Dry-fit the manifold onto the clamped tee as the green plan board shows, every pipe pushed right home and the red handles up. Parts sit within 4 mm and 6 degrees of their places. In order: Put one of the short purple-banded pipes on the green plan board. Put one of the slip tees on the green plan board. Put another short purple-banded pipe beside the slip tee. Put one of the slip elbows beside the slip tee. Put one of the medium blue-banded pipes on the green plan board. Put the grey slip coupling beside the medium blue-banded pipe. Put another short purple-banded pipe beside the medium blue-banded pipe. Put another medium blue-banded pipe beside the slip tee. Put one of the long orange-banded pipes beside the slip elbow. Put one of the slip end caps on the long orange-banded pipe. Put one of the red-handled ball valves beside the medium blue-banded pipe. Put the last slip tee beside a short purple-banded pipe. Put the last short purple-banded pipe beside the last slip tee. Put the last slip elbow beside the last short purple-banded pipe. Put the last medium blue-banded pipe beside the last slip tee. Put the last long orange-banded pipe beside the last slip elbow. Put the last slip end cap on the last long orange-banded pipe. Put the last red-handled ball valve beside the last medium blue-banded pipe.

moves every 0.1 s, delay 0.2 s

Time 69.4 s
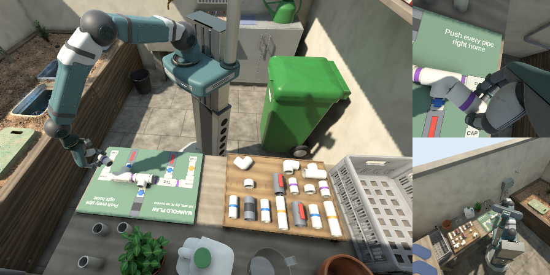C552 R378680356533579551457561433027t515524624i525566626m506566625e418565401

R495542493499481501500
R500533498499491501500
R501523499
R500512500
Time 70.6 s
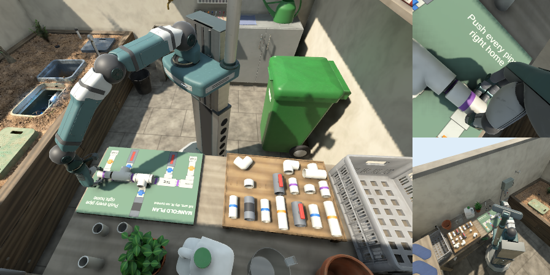C552 R371703349506580560492560421027t515524624i525566626m506566625e416592395

R504501500
R503500501
R502499499
R502499498
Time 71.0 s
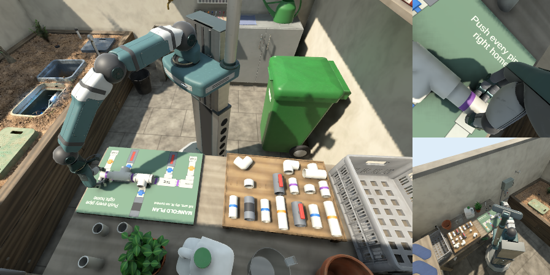C552 R373703349506580560491560421027t515524624i525566626m506566625e416592395

hold
R501501499
R501502500
R501502502
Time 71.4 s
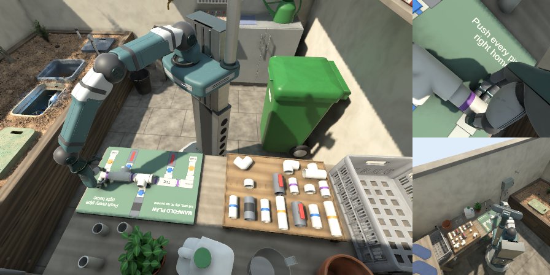C552 R374703349506580560491560421027t515524624i525566626m506566625e417591394

R501501503
R501500503
R501499502
R501499500
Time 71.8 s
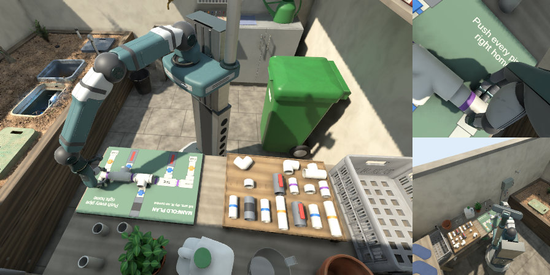C552 R374704349506580560491560420027t515524624i525566626m506566625e417591394

R501499499
R502500499
R501500499
hold
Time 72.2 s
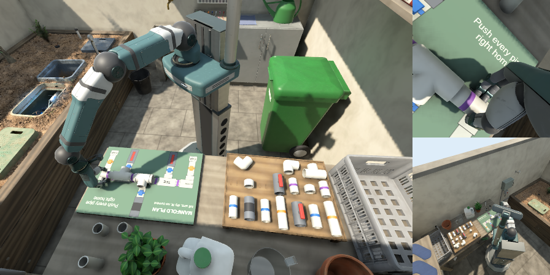C552 R375704349506580560491560421027t516524624i525566626m506566625e417590394

hold
Rt504532489i497483494
hold
R503500500
R505500500
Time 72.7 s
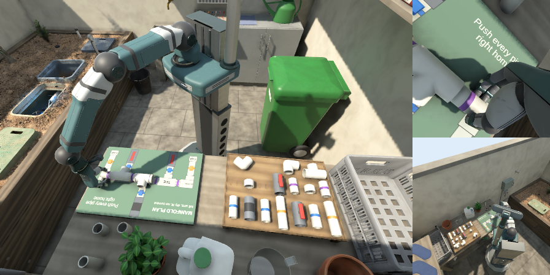C552 R375704349506580560491560421027t516524624i524566626m506566625e417590394

R507499500
R507500501
R505500501
R503500500
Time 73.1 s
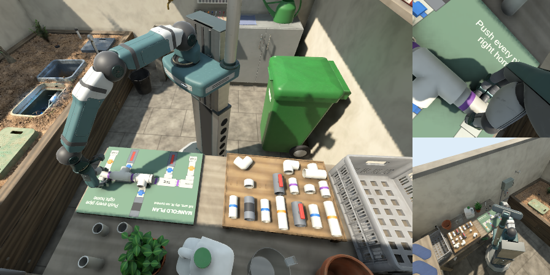C552 R377704349506580560491560421027t516524624i524566626m506566625e417589394

R503500499
R503500500
hold
hold
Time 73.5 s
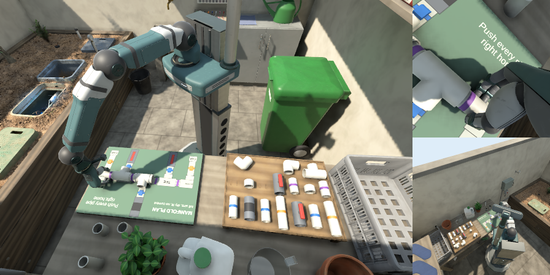C552 R378704349506580560491560421027t515524624i524566626m506566625e418588393

hold
R501500500t502517496i499491498m500492497
Rt501500500i500499500m500499500
R500499500t500498500i500502500m500502500
R500498500t500496500i500504500m500504500
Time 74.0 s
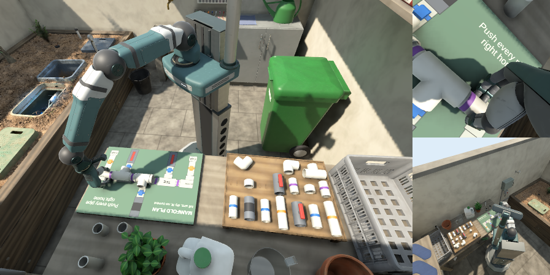C552 R379704349506580560491560421028t515523624i524566626m506566625e418588393

R500497500t500494500i500509500m500509500
R500496499t500496500
R500494497t500499500i500505500m500505500
R499492495i500501500m500501500
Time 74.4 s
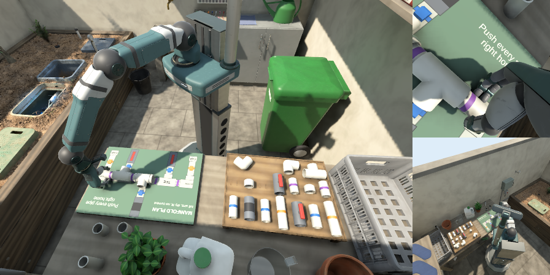C552 R379703349506580560491560421039t515518624i524572626m506572626e418587393

R497488494t500502500
R495484494
R492482496
R490483499
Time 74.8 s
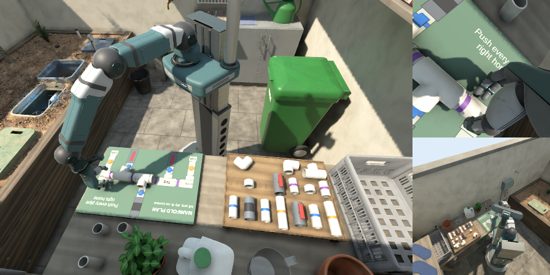C552 R378699347506580560491560421041t515518624i524575626m506575626e419586393

R493489500
hold
R500500500
R500500500
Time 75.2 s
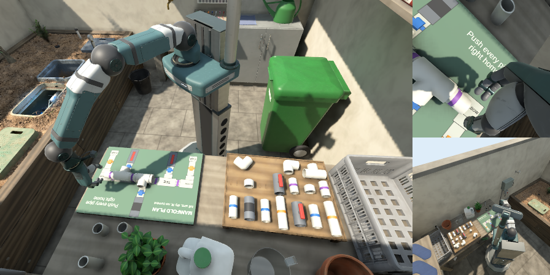C552 R375693346506580560491560421041t515519624i524575626m506575626e418584394

R501499501t500497500i500503500m500503500
R507493501
R516487500500502500500
R532485500500504500500
R548488502500507500500
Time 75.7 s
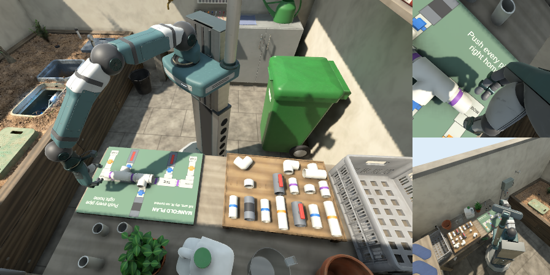C552 R376692346507580560491560421044t515517624i524577626m506577626e418582394

R559491503500509500500
R564494503500511500500
R567495503500513500500
R568495503501514500500
